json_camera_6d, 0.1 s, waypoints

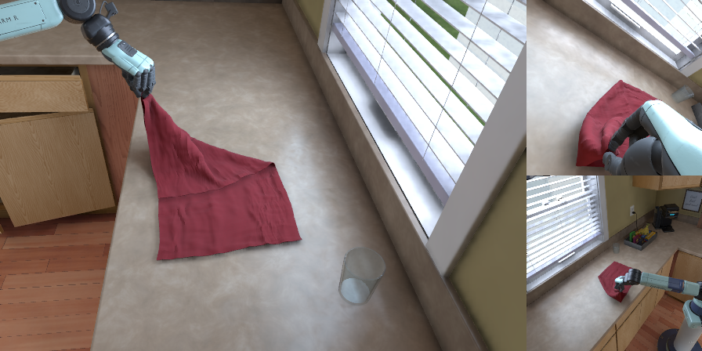R -302 -203 1033, -6 76 65, 99 15 -7, 0, tips 16 40 122, 17 54 123, 7 45 63, -10 43 56, -22 42 50. Camera 1614, 7 -76 -65
{"arm": {"position": [-0.302, -0.203, 1.033], "rotation": [0.149, -0.634, 0.759, 0.987, 0.145, -0.072], "gripper": 0.000, "thumb": [0.016, 0.040, 0.122], "index": [0.017, 0.054, 0.123], "middle": [0.007, 0.045, 0.063], "ring": [-0.010, 0.043, 0.056], "little": [-0.022, 0.042, 0.050]}}

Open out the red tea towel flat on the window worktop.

{"arm": {"position": [-0.328, -0.188, 1.151], "rotation": [-0.214, -0.646, 0.733, 0.975, -0.093, 0.203], "gripper": 0.000, "thumb": [0.017, 0.049, 0.119], "index": [0.018, 0.047, 0.120], "middle": [0.007, 0.045, 0.063], "ring": [-0.011, 0.044, 0.056], "little": [-0.021, 0.041, 0.051]}}
